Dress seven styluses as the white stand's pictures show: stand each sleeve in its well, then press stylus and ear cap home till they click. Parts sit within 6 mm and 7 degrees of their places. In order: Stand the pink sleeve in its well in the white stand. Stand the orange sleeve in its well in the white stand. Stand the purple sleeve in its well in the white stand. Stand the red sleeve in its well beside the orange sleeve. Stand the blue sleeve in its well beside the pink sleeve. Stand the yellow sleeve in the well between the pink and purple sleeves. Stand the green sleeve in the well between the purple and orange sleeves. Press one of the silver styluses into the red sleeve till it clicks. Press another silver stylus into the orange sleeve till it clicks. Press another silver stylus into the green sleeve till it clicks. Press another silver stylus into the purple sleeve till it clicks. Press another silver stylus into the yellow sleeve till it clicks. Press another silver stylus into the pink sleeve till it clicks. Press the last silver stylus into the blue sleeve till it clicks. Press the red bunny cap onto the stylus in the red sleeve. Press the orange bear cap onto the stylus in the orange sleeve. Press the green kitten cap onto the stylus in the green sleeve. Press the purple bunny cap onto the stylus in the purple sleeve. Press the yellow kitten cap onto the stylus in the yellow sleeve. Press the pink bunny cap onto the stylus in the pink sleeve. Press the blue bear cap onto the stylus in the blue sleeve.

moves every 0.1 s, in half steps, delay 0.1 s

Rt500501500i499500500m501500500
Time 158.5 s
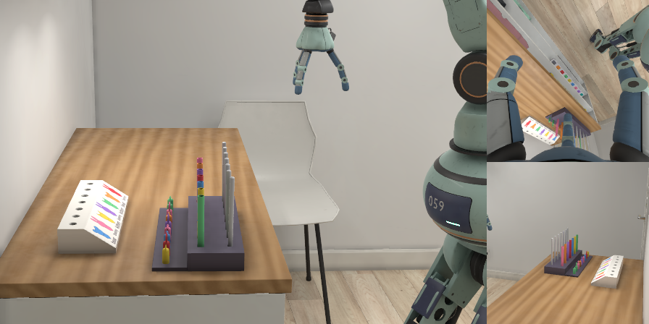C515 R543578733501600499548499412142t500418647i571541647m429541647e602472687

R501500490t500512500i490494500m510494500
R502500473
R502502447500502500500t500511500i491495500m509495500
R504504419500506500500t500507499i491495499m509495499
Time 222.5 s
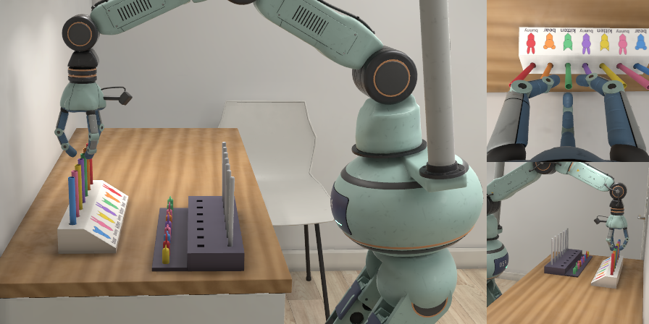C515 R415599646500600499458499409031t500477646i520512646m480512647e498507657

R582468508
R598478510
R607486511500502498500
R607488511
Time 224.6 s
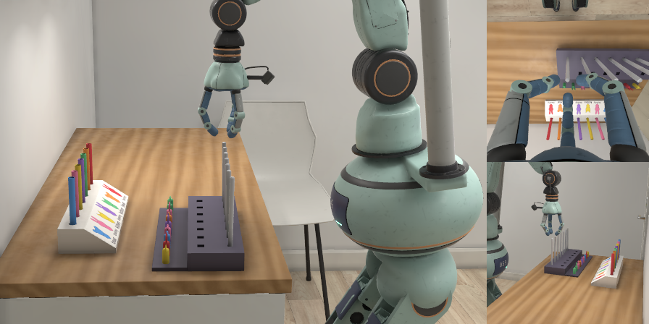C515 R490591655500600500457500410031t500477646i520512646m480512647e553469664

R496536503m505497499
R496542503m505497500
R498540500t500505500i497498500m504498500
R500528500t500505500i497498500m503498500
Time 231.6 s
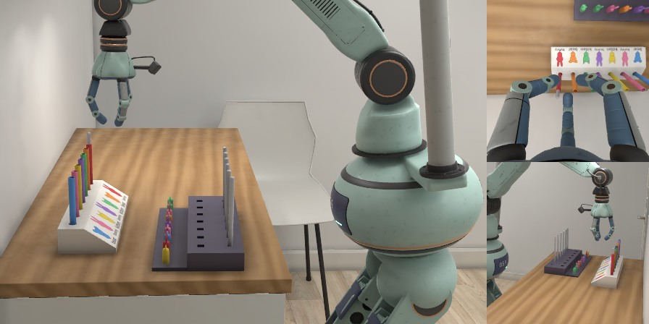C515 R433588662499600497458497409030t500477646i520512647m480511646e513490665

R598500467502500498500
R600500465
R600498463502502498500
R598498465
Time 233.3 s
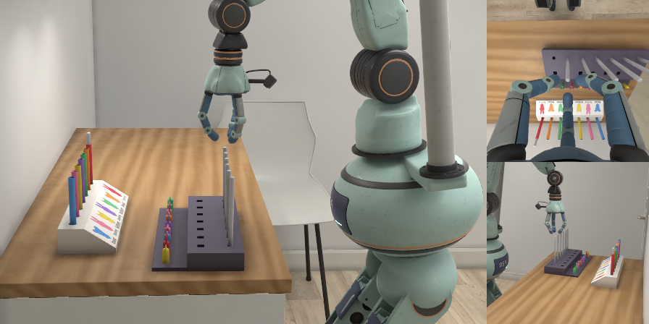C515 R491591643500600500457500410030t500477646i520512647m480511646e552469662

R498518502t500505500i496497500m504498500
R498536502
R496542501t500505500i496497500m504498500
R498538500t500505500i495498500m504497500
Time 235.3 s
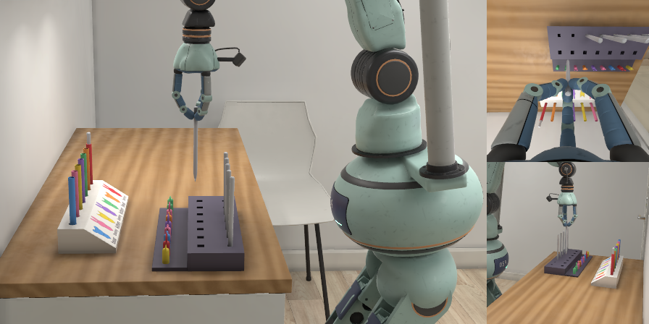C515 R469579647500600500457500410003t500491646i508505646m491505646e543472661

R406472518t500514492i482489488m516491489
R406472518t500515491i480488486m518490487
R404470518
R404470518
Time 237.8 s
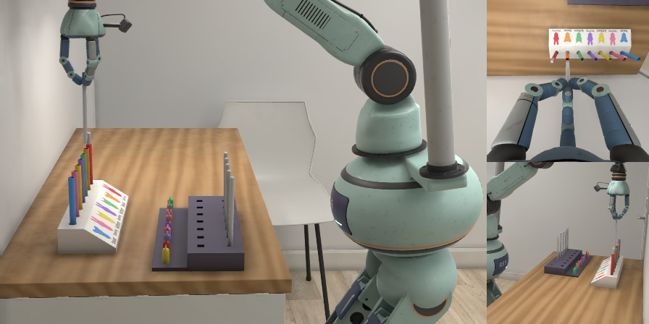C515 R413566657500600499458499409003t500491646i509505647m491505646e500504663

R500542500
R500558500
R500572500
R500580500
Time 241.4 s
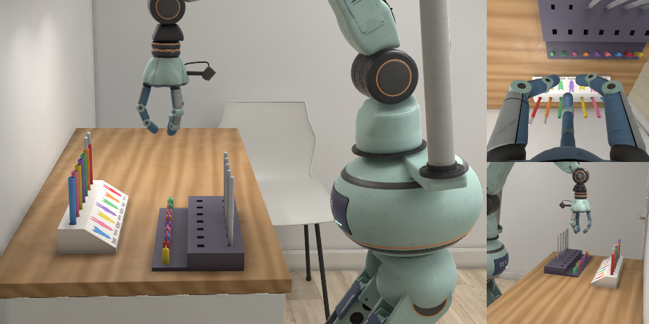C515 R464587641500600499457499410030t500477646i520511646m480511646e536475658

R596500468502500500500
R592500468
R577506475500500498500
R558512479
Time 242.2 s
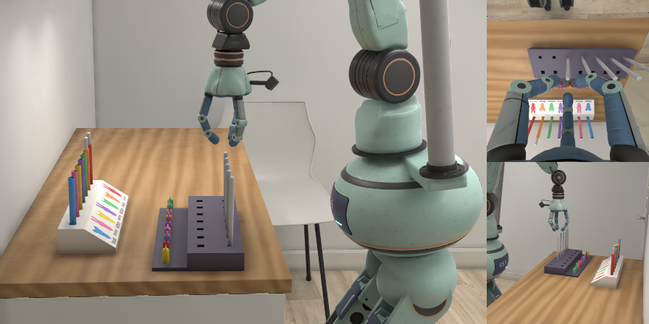C515 R492591632500600500457500410030t500477646i520511646m480511646e550470659

hold
hold
hold
R498518500t500504500i496498500m504498500
R498536502
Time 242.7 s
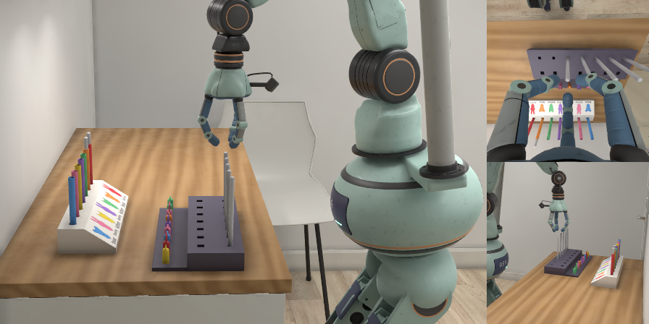C515 R492591632500600500457500410030t500477646i520511646m480511646e549470659

R498542502m504498500
R500540500t500504500i496498500m504498500
R500528500i496498500m504498500
R500514500t500504500m504498500
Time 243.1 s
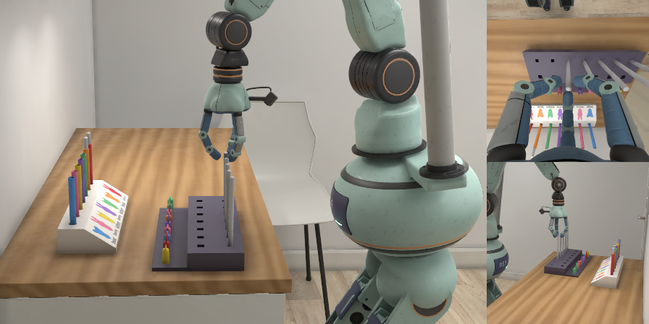C515 R492600632500600500457500410020t500482646i515509646m485509647e543472657

R500506500t500504500i496498500m504497500
Ri496498500m504497500
Rt500504500i496498500m504497500
R500498500t500504501i496498500m505498500
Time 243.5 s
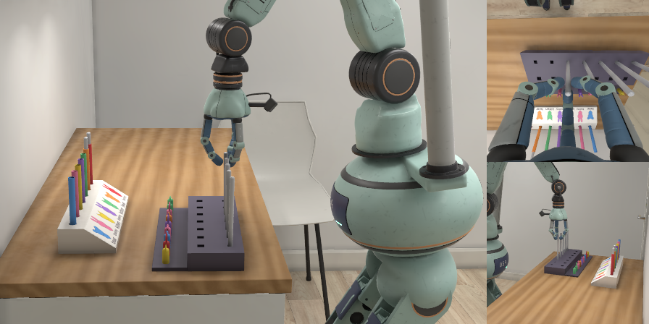C515 R492601632500600500457500410010t500486646i511507646m489506647e543472656

R500486502i496497500m505498500
R500472500t500499500i499499500m501500500
R500454500t500505497i492495495m508495495
R496440501t500512493i485491489m515491489
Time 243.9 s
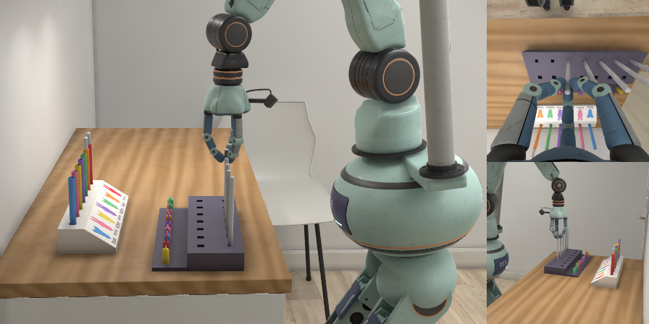C515 R492597632500600500457500410007t500487647i510505647m491505648e547471658

R472434504t500516490i480489485m520488485
R447438510t500515491i481490487m519489486
R423450515m518490487
R410464517
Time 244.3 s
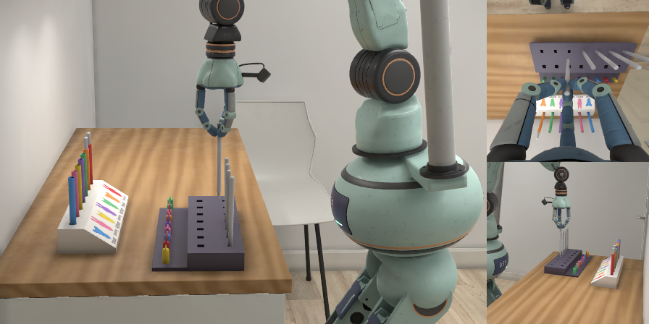C515 R484583633500600500457500410003t500489645i508505646m493504646e548470660

R404470518i483489487
R403472516
R405472516
R406470518
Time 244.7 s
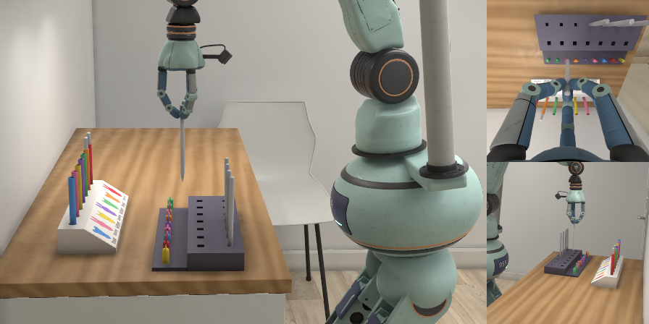C515 R462576637501600500457500410003t500489645i508505645m493504646e535475658

R406470518500498502500
R404470518
R404472518
R406472518
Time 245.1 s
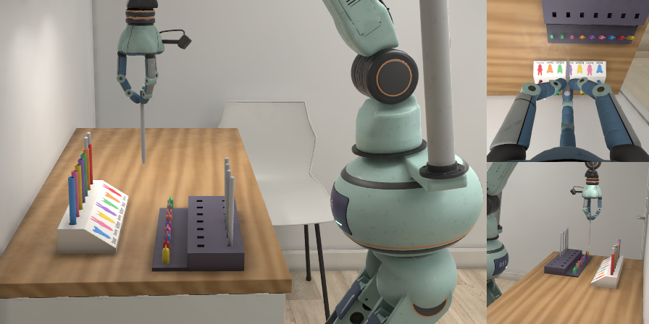C515 R441569641501600500458500409003t500489645i508505645m493504646e521484657

R405472516
R409474515
R421482514
R435490512
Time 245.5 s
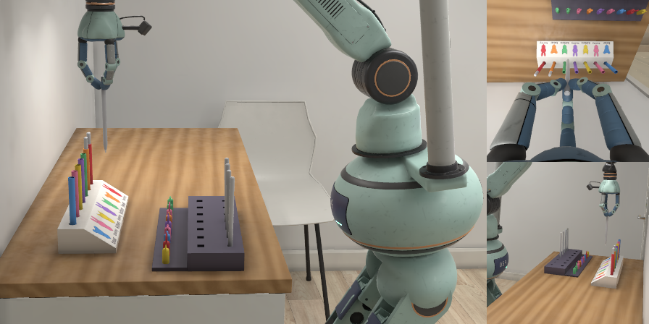C515 R421564644501600500458500409003t500489645i508505645m493504646e505498657

R455494509
R474498504
R488498500
hold
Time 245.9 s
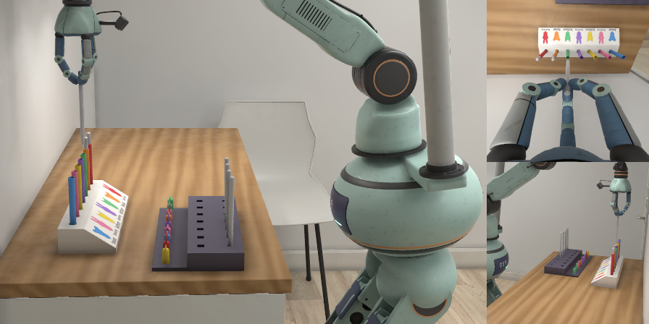C515 R413563646500600500458500409003t500489645i508505645m493504646e498507657

Ri483488488
hold
R500502500
hold
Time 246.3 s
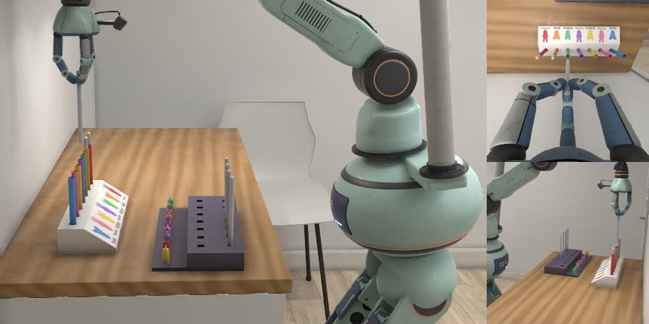C515 R412563646500600500458500409003t500489645i508505646m493504646e498507657

hold
hold
R506504499
R510510499
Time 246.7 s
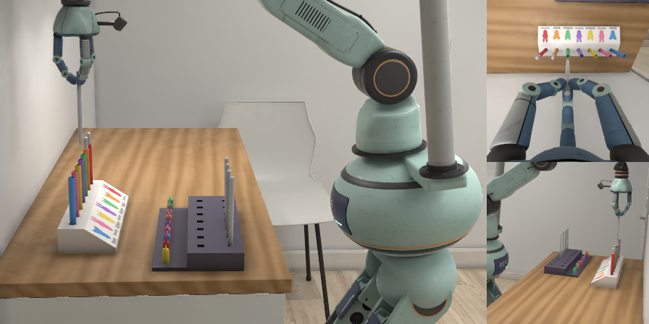C515 R413563646500600500458500409003t500489645i508505646m493504646e499506657

R506512499
R502516500
R500522500
R500528500m517489488
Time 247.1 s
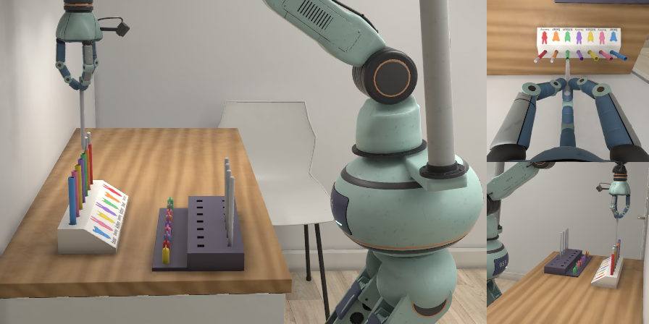C515 R414567645500600500458500409003t500489645i508505646m493504646e500505657

R500544500
R500562502
R500574502
R500580500
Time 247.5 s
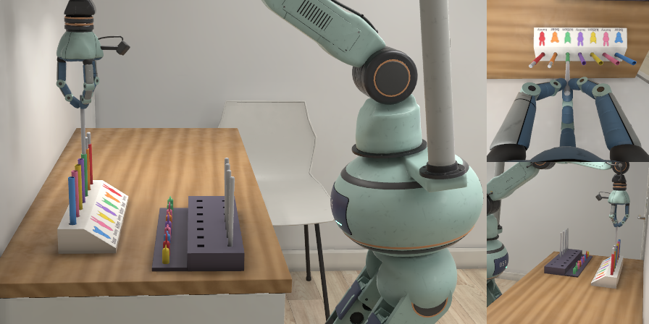C515 R414580646500600500458500409003t500489645i508505646m493503646e499506657

R500580500
R500578500
R500568500
R500554500
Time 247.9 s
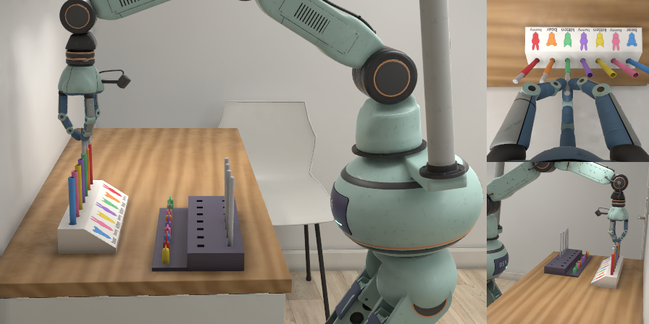C515 R414597646500600500458500409003t500489645i508505646m493503646e497510657

R500536500
R500524500
R500518500
R500522500
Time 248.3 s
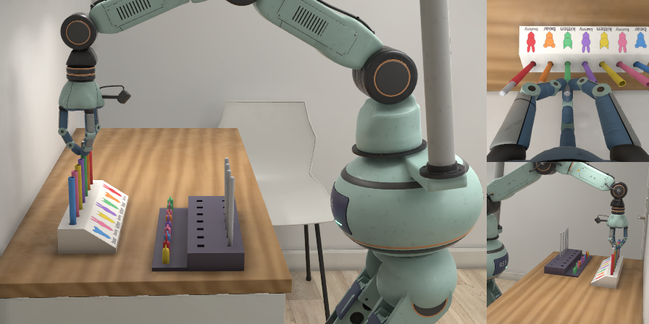C515 R414601646500600500458500409002t500489645i508505645m493503646e496511657

R500522500i482490488m518490487
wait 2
R500510500t500507497i491495495m510495495
R500500500t500499500i500499500m501500500
R500490500t500498500i502501500m498501500
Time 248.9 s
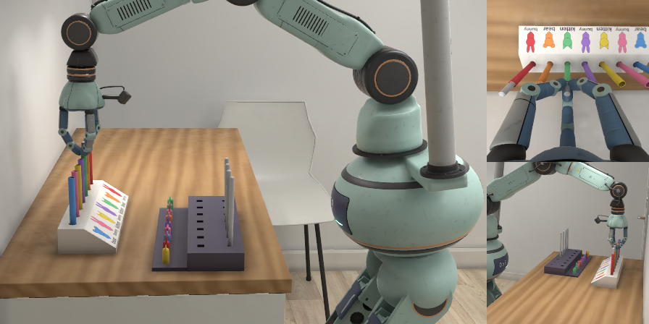C515 R414601646500600500458500409003t500489645i508505645m493504646e496511657

R500480500t500496500i503501500m496502500
R500464500t500490500i509505500m489506500
R504454499t500488500i511506500m488507500
R525450492t500493501i508505501m491506501
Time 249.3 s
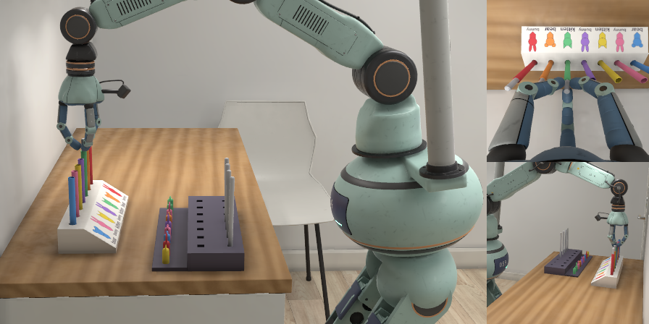C515 R414596646500600500458500409016t500482646i513507645m487507646e497509657

R552454482
R577472475
R593488470
R598496467
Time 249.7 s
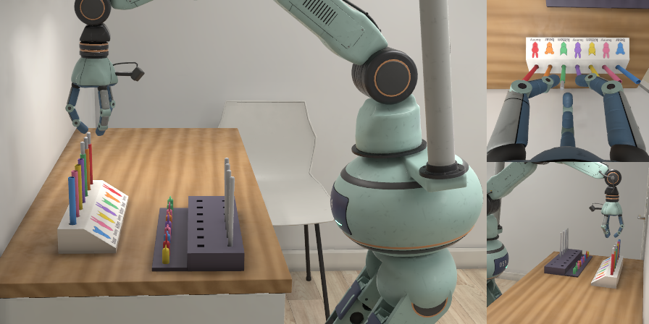C515 R427588641499600500458500409029t500477647i519511646m480511646e510494655

R596498468
R598500467
R598498467
R598498467
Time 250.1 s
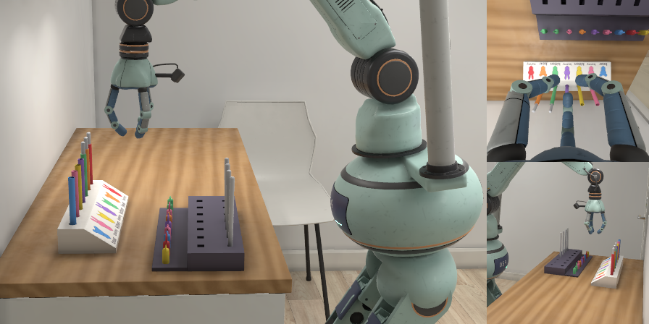C515 R449588634499600500458500409029t500477647i519511646m480511646e525482654

R596498468
R596498468500502498500i501500500
R596498468
R596498468
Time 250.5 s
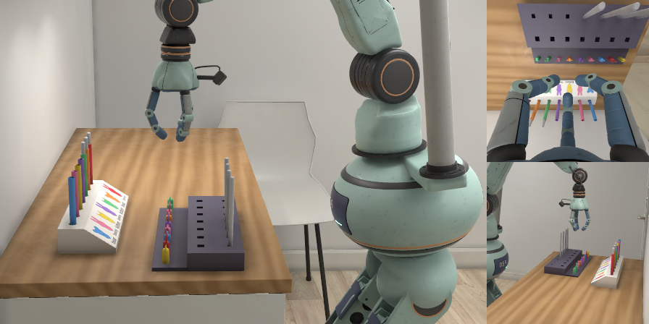C515 R471587627499600500457500410030t500477647i520511646m480511646e539474655

R592500468
R577506473
R560512479
R536516487
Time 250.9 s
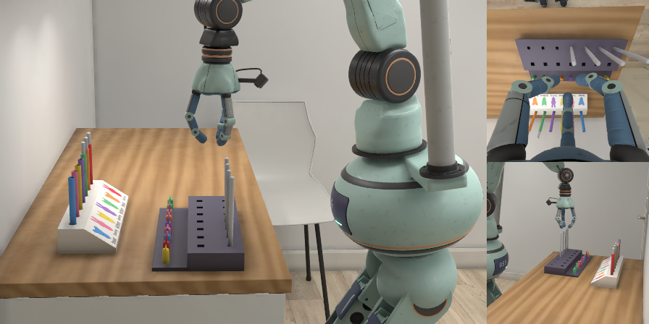C515 R488587622499600500457500410030t500477647i520511646m480511646e547471656

R515516494
R504512499
R500506500
hold
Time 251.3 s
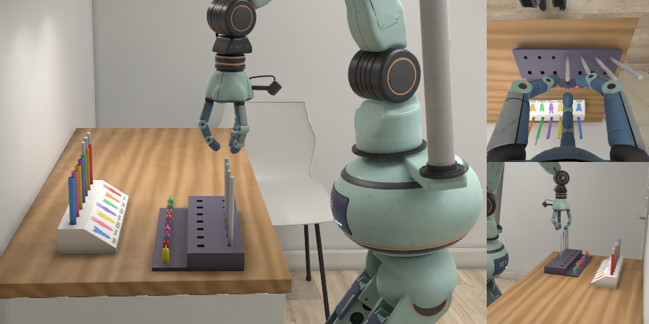C515 R493591620500600500457500410030t500477647i520511646m480511646e547471656

hold
hold
R498518500t500505500i496498500m504498500
R498534502
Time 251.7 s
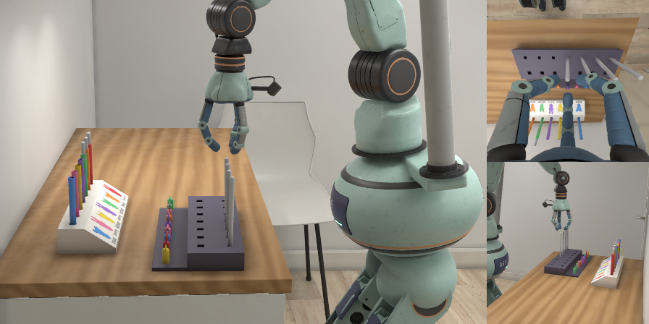C515 R493592620500600500457500410029t500478647i520511646m481511647e546471655

R498542502t500505500m504498500
R498538500t500505500i496498500m504497500
R500528500t500505500i496498500m504497500
R500516500t500505500i496498500m504497500
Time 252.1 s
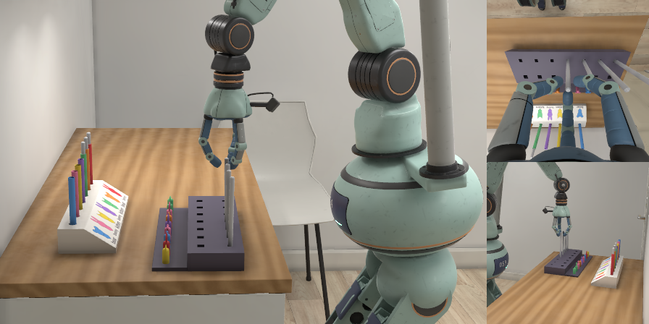C515 R492600620500600500457500410017t500485647i515509646m485508647e541473653

Rt500505500i496498500m505498500
Rt500505500i496498500m505498500
R500500500t500505500i496498500m505498500
R500498500t500505500i496498500m505497500
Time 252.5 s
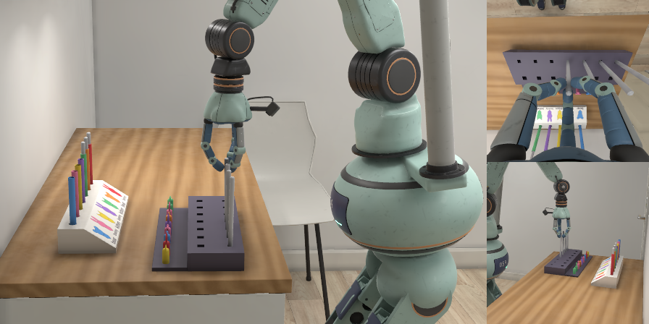C515 R492601620500600500457500410007t500490647i511507647m490506647e541474652

R500486500t500501499i499499499m502499499
R500472500t500507496i491495495m509494494
R500454500t500512492i484490489m516490488
R496440501t500516490i480488486m520488485
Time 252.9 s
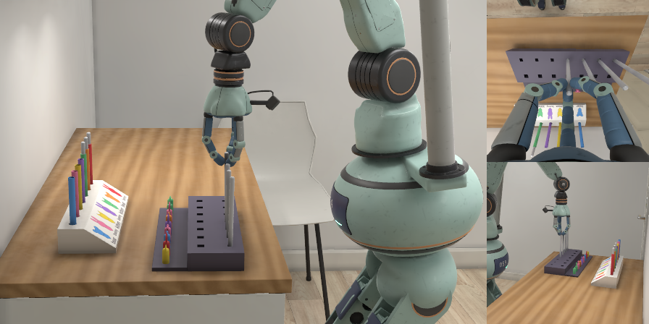C515 R492595620500600500457500410004t500491646i510506646m492505646e545472655

R475436506t500515491m519490487
R447438510i481489487m519490487
R423452513
R408464518
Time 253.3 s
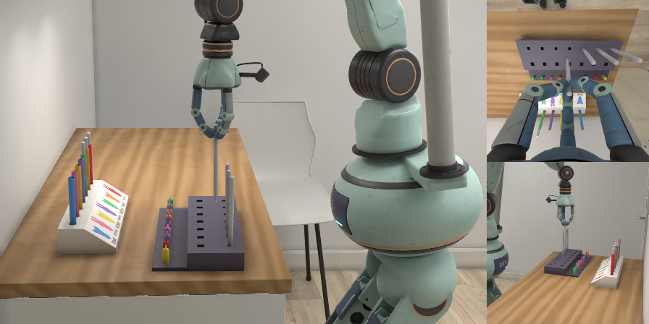C515 R482582622500600500457500410003t500492646i510505646m492504646e546471656

R404470518
R406470518
R406472518
R403472516
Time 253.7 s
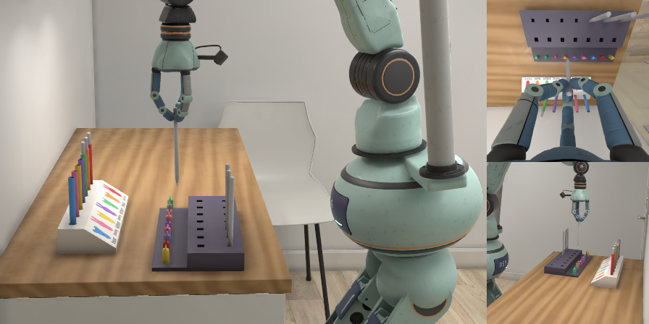C515 R461575626500600500457500410003t500492646i510505646m492504646e534476654

R405470516500498502500
R406470518
R406470518
R406472518
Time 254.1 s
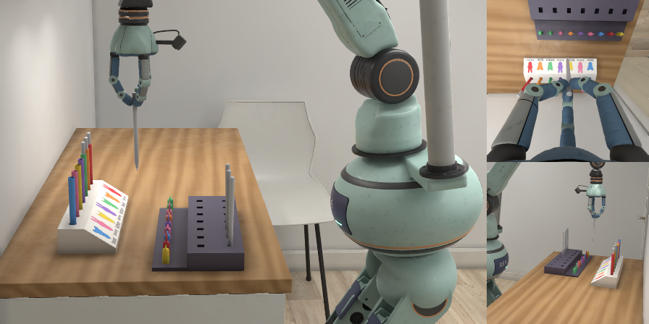C515 R442569629500600500458500409003t500492646i510505646m492504646e524482653

R407474516
R409474515
R421482516
R435490514
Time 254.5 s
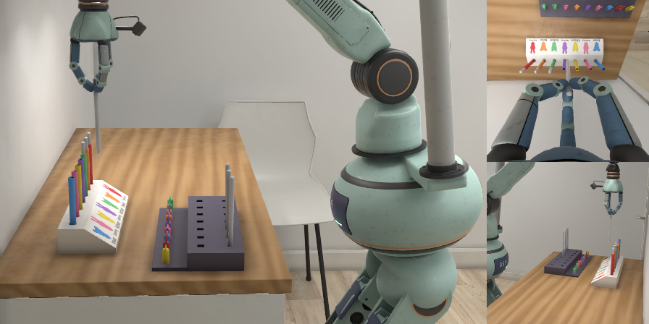C515 R420563633500600500458500409003t500492646i510505646m492504646e505499652

R454494507
R472498504
R488500502
Rt500514492m520491487
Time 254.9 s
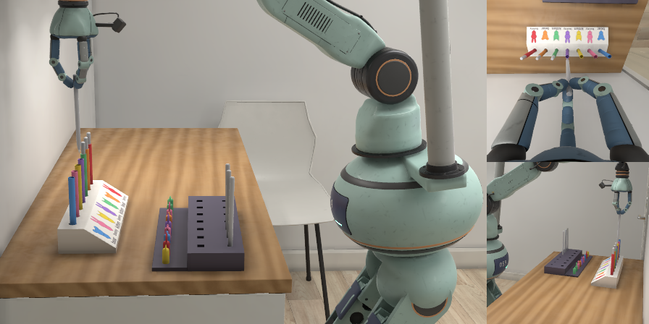C515 R413563634500600500458500409003t500492646i510505646m492504646e498508652

hold
hold
hold
R507504505498500500500
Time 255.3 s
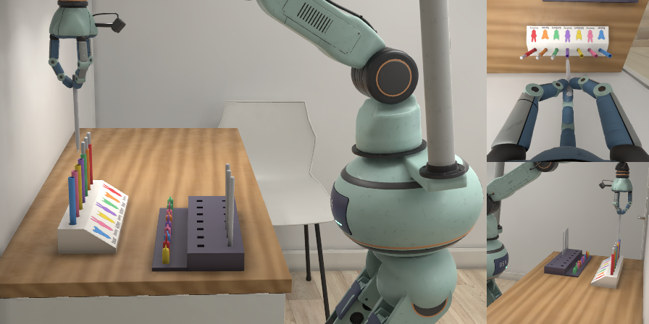C515 R413563634500600500458500409003t500492646i510505646m492505646e498508652

R511508508494500501500
R511510506
R504514501
R500520500
